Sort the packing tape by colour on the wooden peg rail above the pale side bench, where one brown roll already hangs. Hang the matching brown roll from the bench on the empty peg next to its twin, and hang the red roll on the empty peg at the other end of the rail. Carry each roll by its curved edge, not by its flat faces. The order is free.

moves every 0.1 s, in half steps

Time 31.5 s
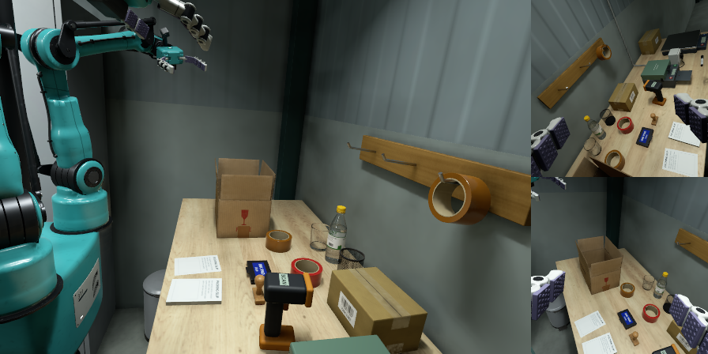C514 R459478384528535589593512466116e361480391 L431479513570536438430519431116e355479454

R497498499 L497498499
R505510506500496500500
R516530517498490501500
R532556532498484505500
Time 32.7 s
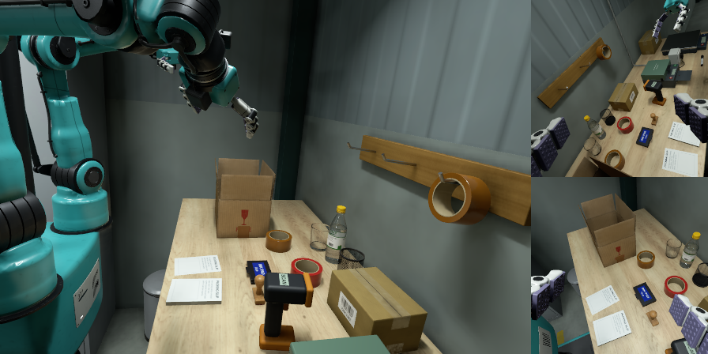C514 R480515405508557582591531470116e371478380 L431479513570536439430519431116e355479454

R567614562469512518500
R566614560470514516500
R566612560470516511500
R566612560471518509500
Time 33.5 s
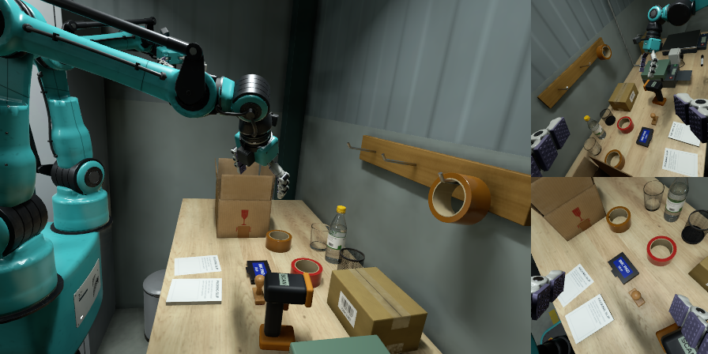C514 R501550424512578561581528448116e389479379 L431479513570536439430519431116e355479454

R568612559478522495500
R568612559481522491500
R565614558482522488500
R565614557485522487500
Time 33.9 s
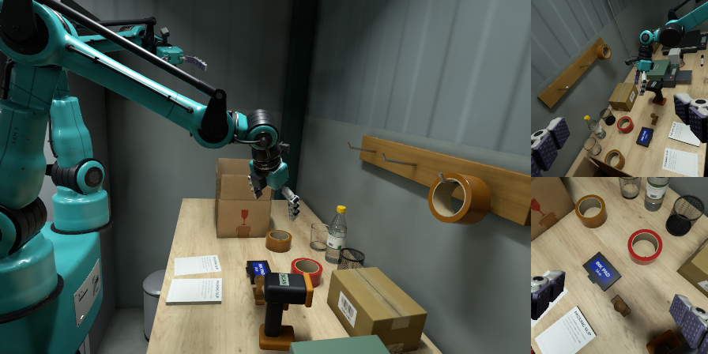C514 R512568434521584550575519437116e400481383 L431479513570536439430519431116e355479454

R565614557486522484500
R566614554488522483500
R563614553489522481500
R562616551494522481500
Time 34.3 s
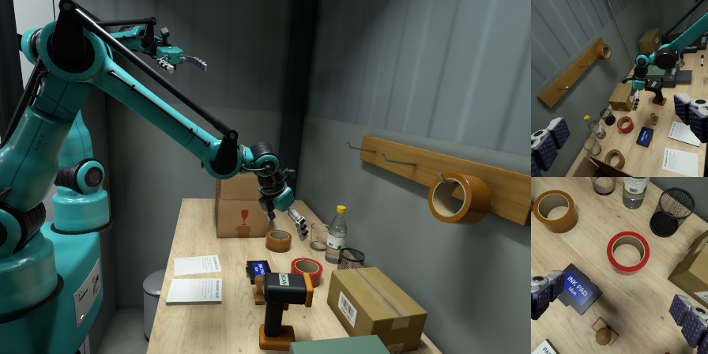C514 R522588443534585541568508427116e412486390 L431479514570536439430519431116e355479454

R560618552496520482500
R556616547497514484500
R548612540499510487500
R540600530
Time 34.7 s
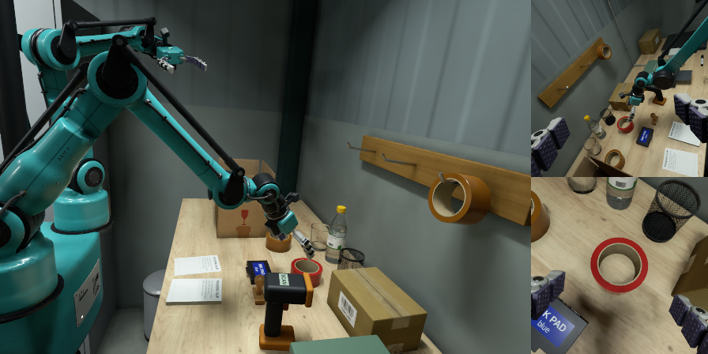C514 R533609453545582536561501421116e426496398 L431479514570536439430519431116e355479454

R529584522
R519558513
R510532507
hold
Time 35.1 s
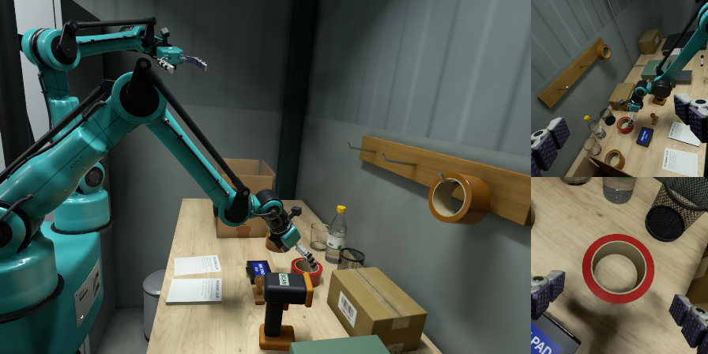C514 R536619455546581536560500420116e434504402 L431479514570536438430519431116e355479454

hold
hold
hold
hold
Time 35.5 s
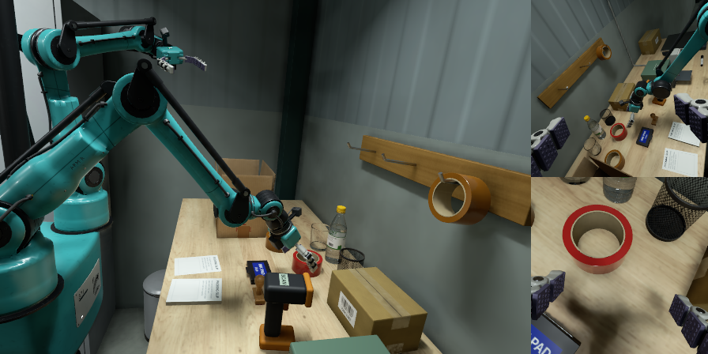C514 R536619455546581535560500420116e435504403 L431479514570536438430519431116e355479454

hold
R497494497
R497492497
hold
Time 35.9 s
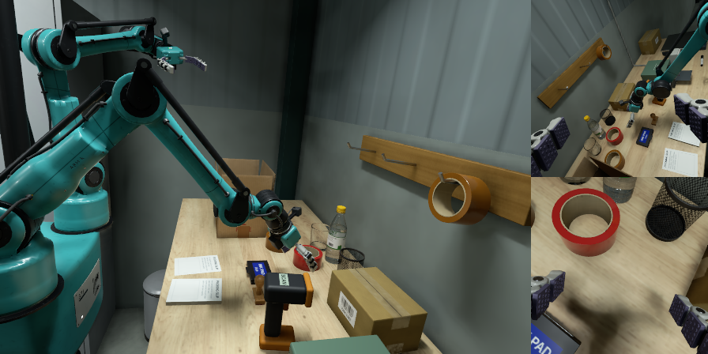C514 R536619455546581535560500420116e434504403 L431479514570536438430519431116e355479454

hold
hold
R504500518499498498500
R512504541499496498500
R519508566501494497500
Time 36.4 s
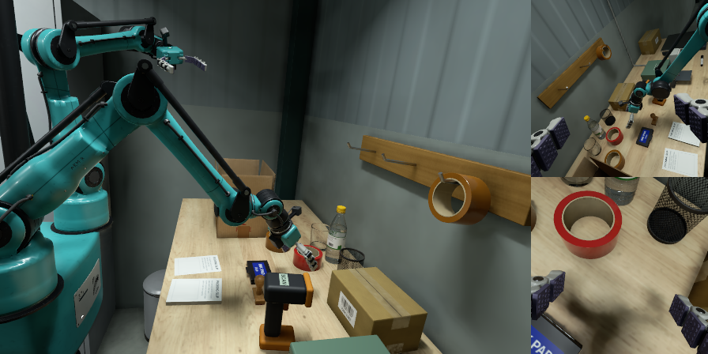C514 R537619458546581536561500421116e435505404 L431479513570536438430519431116e355479454

R523510582501490497500
R524512592503488497500
R526512593503488497500
R528522588503490497500
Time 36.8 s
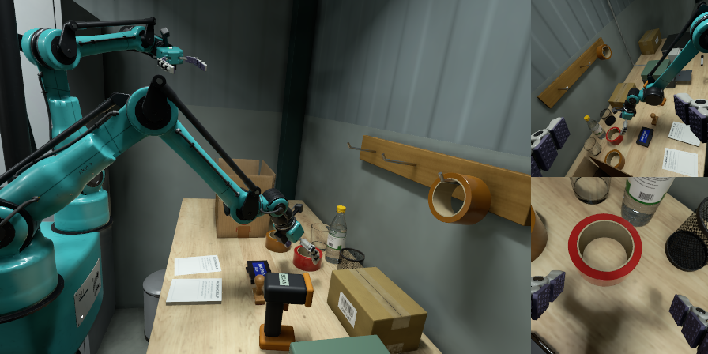C514 R541621472545580539566500424116e438511410 L431479514570536438430519431116e355479454

R530532577502492499500
R531542559502494499500
R530546543
R526544530
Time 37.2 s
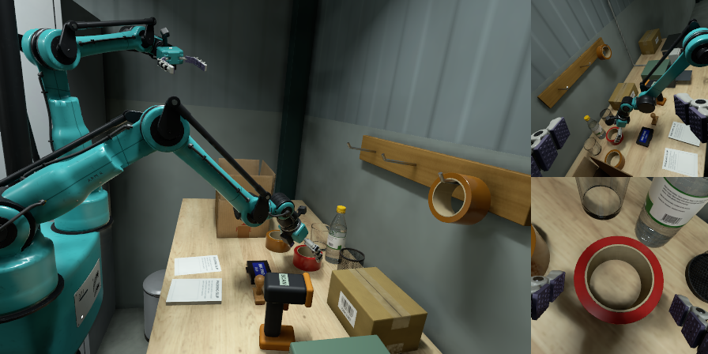C514 R546628483544580541568500427116e443521415 L431479514570536438430519431116e355479454

R523540523
R518532516
R514524511
R508514508
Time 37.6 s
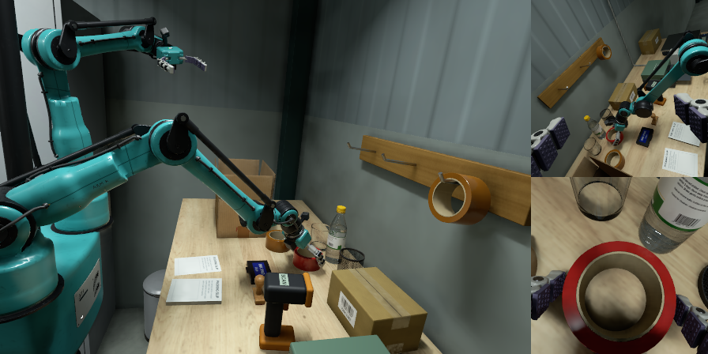C514 R549634486544580541568500427116e446528418 L431479514570536438430519431116e355479454

hold
hold
R499496498500500500460
R498496496500500500460
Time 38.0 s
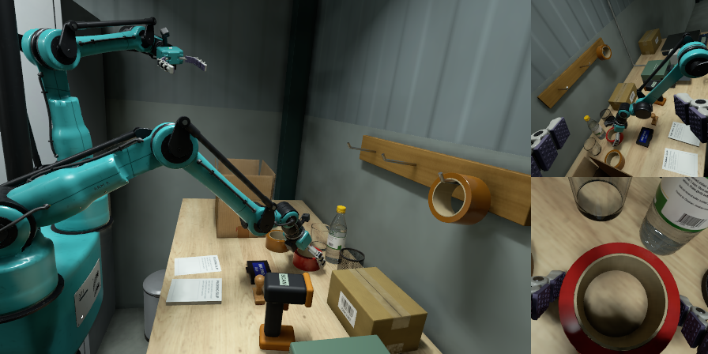C514 R550635487544580541568500427116e446529418 L431479514570536438430519431116e355479454

R498496496500500500460
R498496496500500500460
R499496498500500500490
R499498498500500500490
R499498498500500500490
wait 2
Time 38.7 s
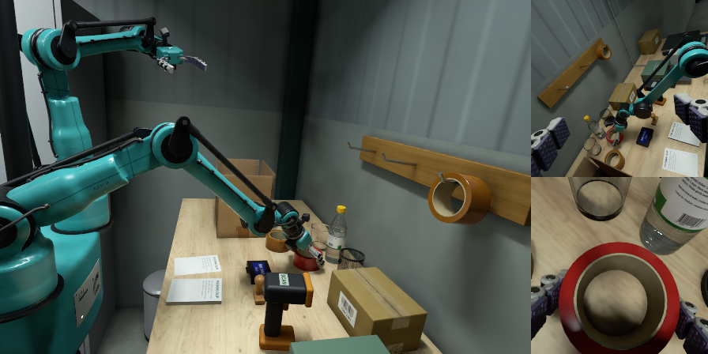C514 R550635487544580541569500427102e446529418 L431479514570536438430519431116e355479454

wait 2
R497472497
R492446497501500497500
R487408495504500489500
R484384494506500480500
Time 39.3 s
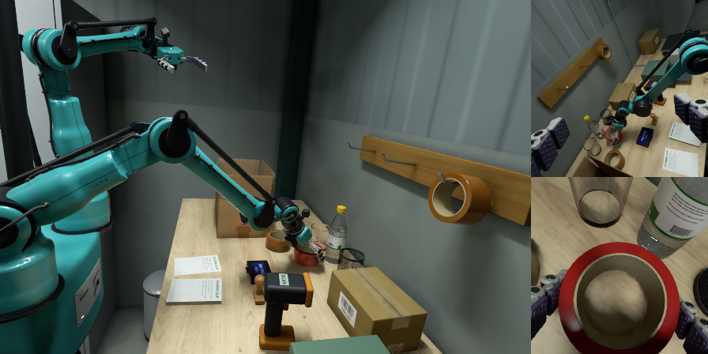C514 R549629487545579542569499427102e444524417 L432479514570536438430519431116e355479454

R484374494510498469500
R488378492513498459500
R490384493515498454500
R494386492516498451500
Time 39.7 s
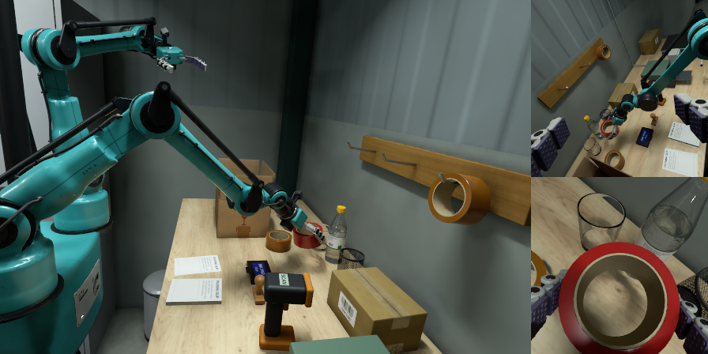C514 R547610486559566546568490427102e436511413 L431479514570536438430519431116e355479454

R494386492516498451500
R496386491515500450500
R498386490515500450500
R498388490515502450500
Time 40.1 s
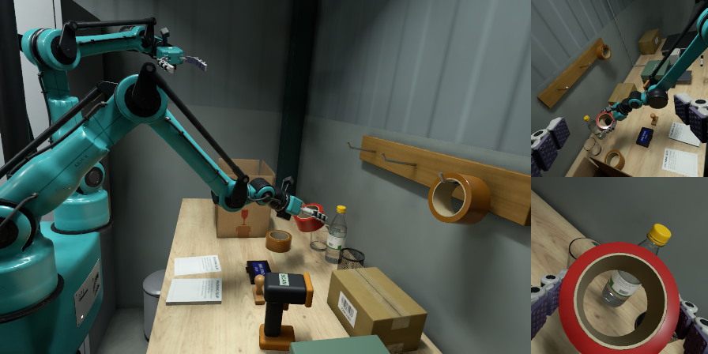C514 R547592485573544551564478427102e430504411 L431479514570536438430519431116e355479454

R500388489515502450500
R501388488513502450500
R501386488513504450500
R503386488513504450500
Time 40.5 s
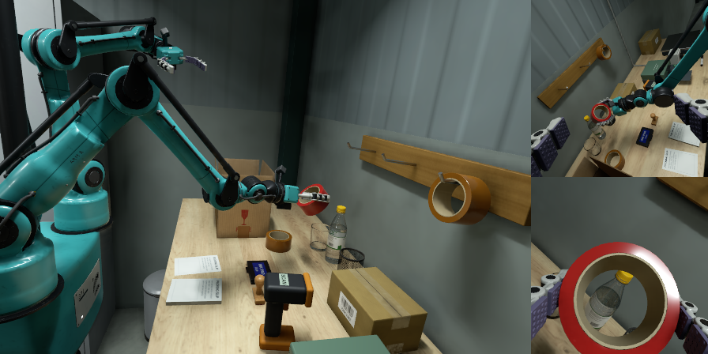C514 R547577484582522553557469424102e427500409 L431479514570536438430519431116e355479454

R504388489515504450500
R508388492515506450500
R510388493515506450500
R512388497513506450500
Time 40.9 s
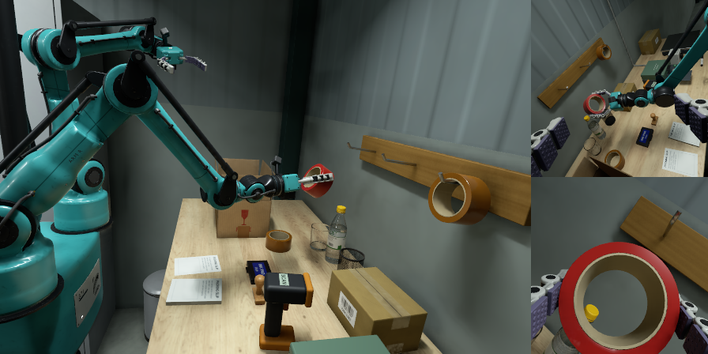C514 R549559483586496551546461420102e426500409 L431479514570536438430519431116e355479454

R515390500513508450500
R520390504513508450500
R528390509513508455500
R533392514512506462500
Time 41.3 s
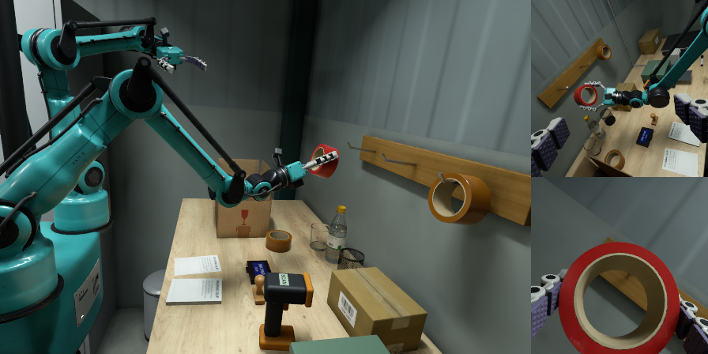C514 R552540484582467546529456415102e429503411 L431479514570536438430519431116e355479454

R533404516508504474500
R528422514504502485500
R517448508
hold
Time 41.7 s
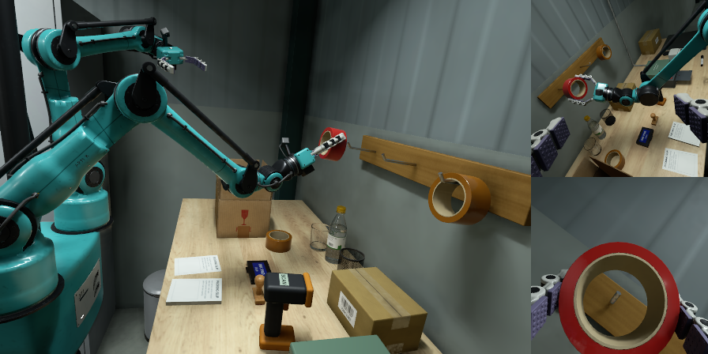C514 R557527486579456543523456413102e430504411 L431479514570536438430519431116e355479454

hold
hold
hold
R523502503502500499500
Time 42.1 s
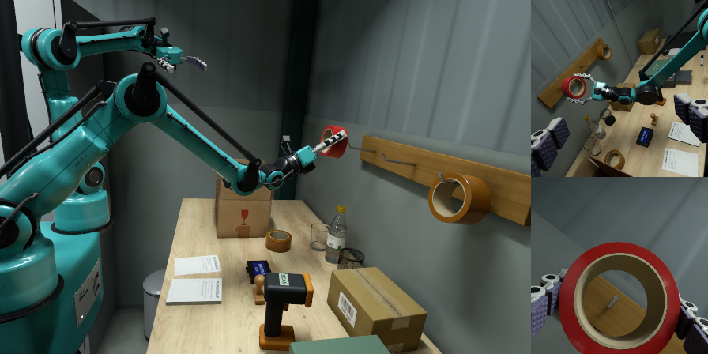C514 R558526487579456543523456413102e430504411 L431479514570536438430519431116e355479454

R547510507
R574518513
R586522516
R589520517
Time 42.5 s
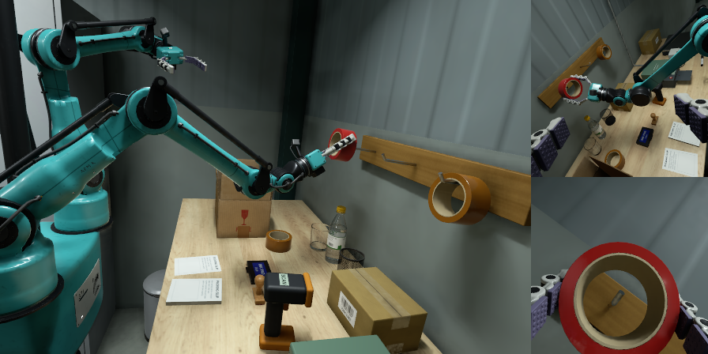C514 R565528488578455543523457413102e436512414 L431479514570536438430519431116e355479454

R584518513
R574520509
R562524507
R544530506
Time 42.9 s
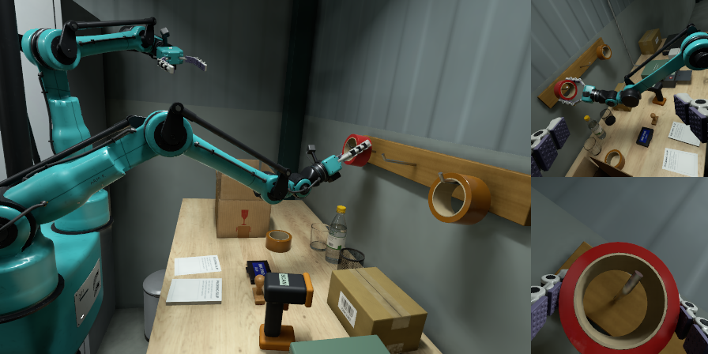C514 R579532491578455543523457413102e444524416 L431479514570536438430519431116e355479453

R528534505
R513532501
R505526498
R500516496
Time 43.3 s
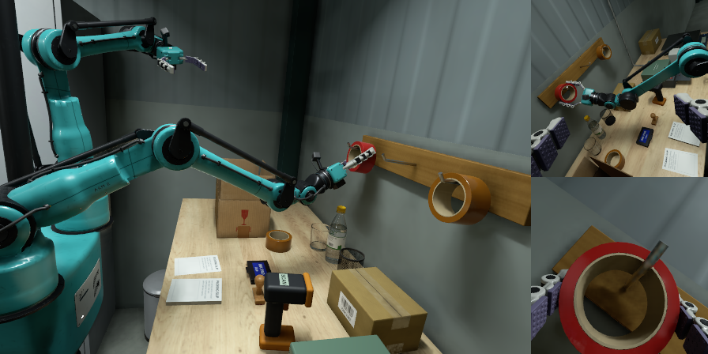C514 R584538493578455543523456413102e447530417 L431479514570536438430519431116e355479453

R498506496500500500514
hold
hold
hold
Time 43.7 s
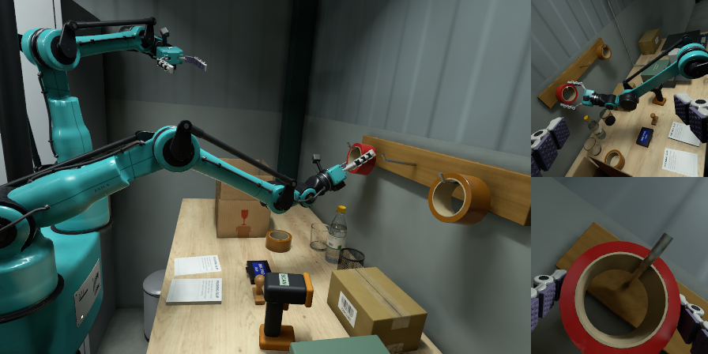C514 R584540492578455543523456413116e448531418 L431479514570536438430519431116e355479454

hold
hold
hold
hold
R474500492
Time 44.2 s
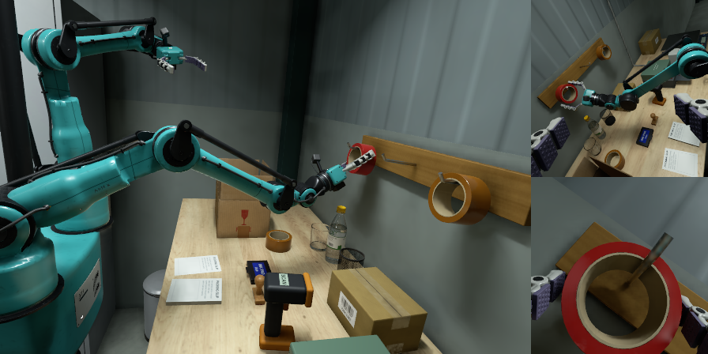C514 R584540492578455543523456413116e448531418 L431479514570536438430519431116e355479454

R449504488
R415508481499498503500
R394512479497496508500
R386522481491494519500
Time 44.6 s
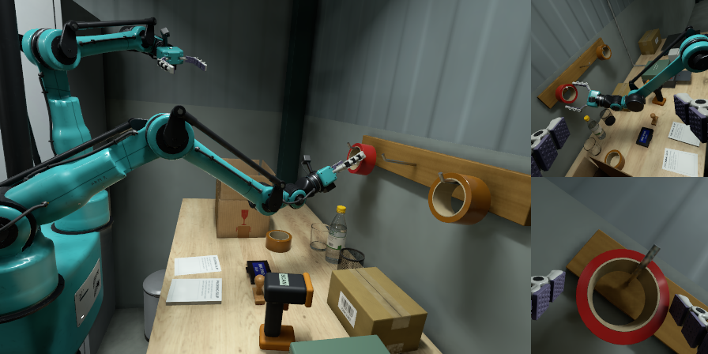C514 R574541490579457544524456413116e443522416 L431479514570536438430519431116e355479454

R388530484488494532500
R398540487485494540500
R406546491482494543500
R415552496482492543500
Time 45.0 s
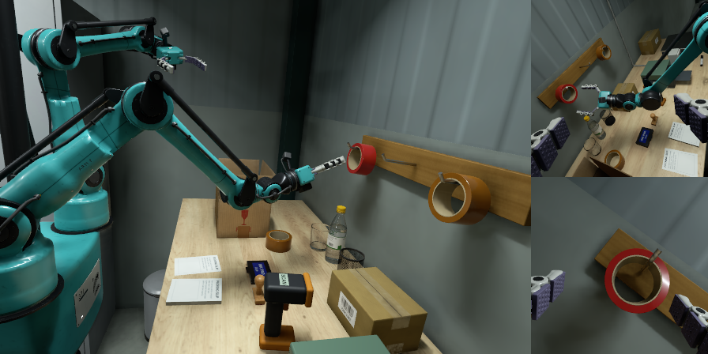C514 R557548488584475549535455418116e432506413 L431479514570536438430519431116e355479454

R421556500480492544500
R425560503481490546500
R425566505479488547500
R427570508479488547500
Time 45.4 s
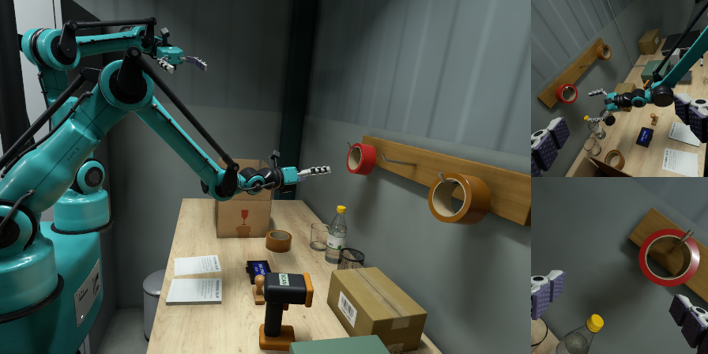C514 R545558489584502555550457425116e423497409 L431479514570536438430519431116e355479454

R429572512478488545500
R431576513478486545500
R436578513478486545500
R438580514479484547500
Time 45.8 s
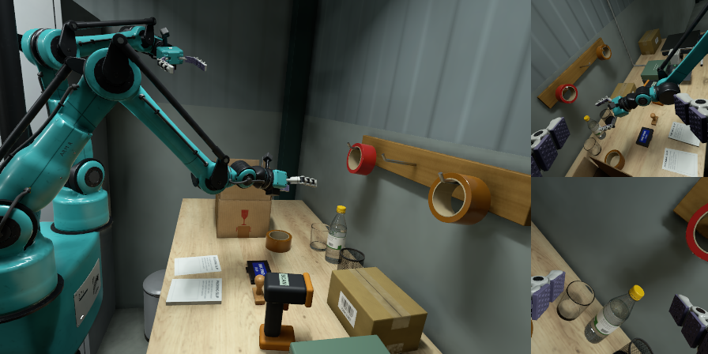C514 R535570491576528559565463434116e418494407 L431479514570536438430519431116e355479454

R441582515479484547500
R444584516479482547500
R448586517478482545500
R454586519480482544500
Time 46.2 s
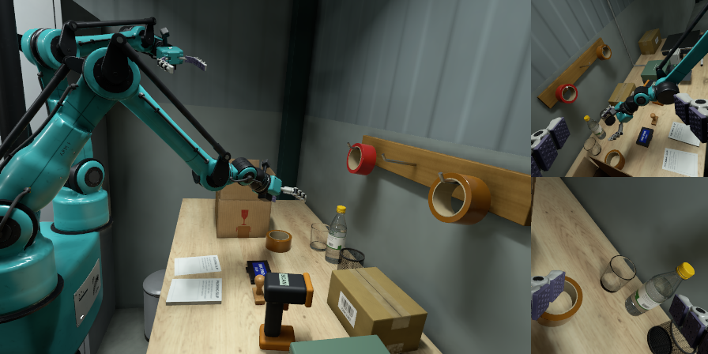C514 R526584494561552560579473444116e418494407 L431479514570536438430519431116e355479454

R457588521480480544500
R465592524481480546500
R470594526481480546500
R480600529483480540500
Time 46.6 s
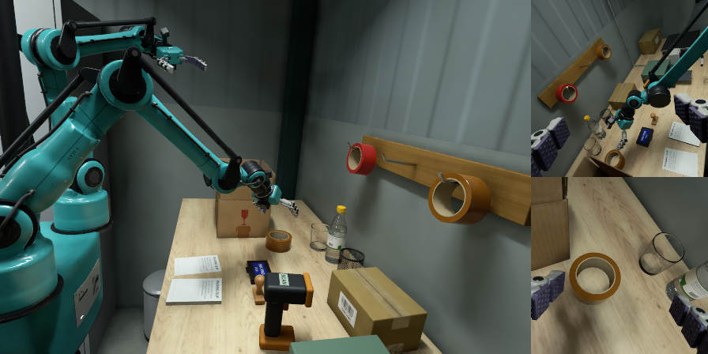C514 R520600498539571559589488455116e424499411 L431479514570536438430519431116e355479454

R488602532486482533500
R496594530490486522500
R501576528495492513500
R503548516
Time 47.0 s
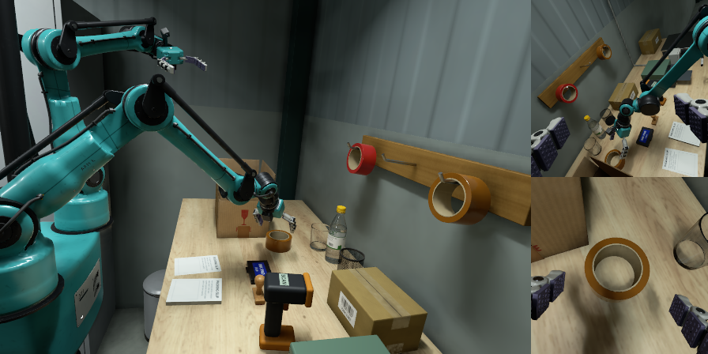C514 R519614502524579556593498463116e433510417 L431479514570536438430519431116e355479454

R501524506
hold
hold
hold
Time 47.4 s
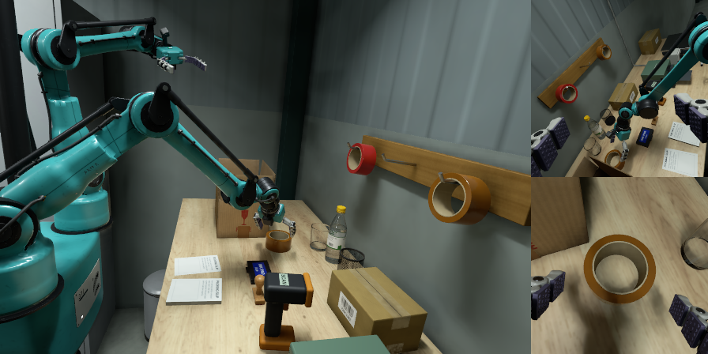C514 R519619504522580556593500464116e434513419 L431479514570536438430519431116e355479454

hold
R506514513
R510534528
R515552539
R517560543
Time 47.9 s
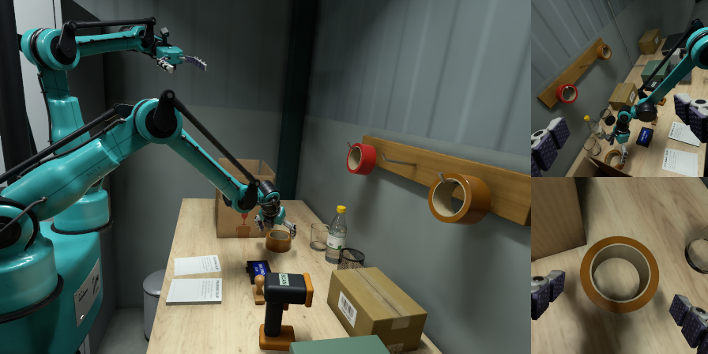C514 R521624508522580556593500464116e436518422 L431479514570536438430519431116e355479454

R515556539
R511548535500498500500
R509538529
R507528521
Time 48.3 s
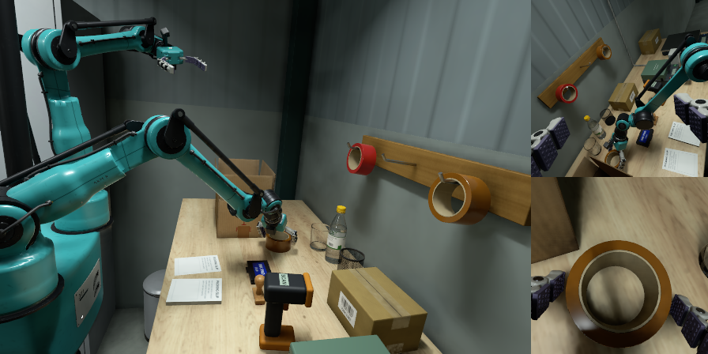C514 R523632513522580556593500464116e440527426 L431479514570536438430519431116e355479453

R503518512500500500500
hold
R500500500
R499496498500500500460
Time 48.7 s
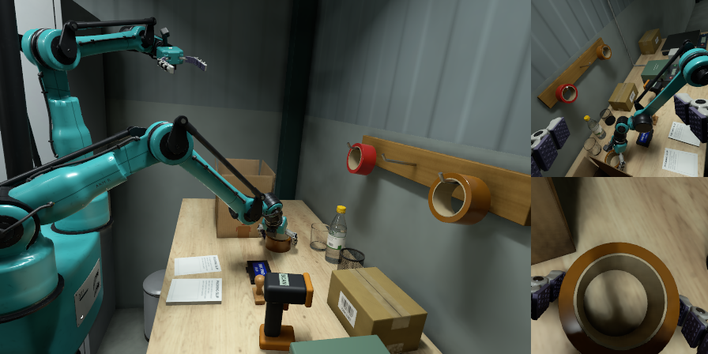C514 R524635516521580556593500464116e441530427 L431479514570536438430519431116e355479453

R499496498500500500460
R499496498500500500460
R499496498500500500460
R499496498500500500490
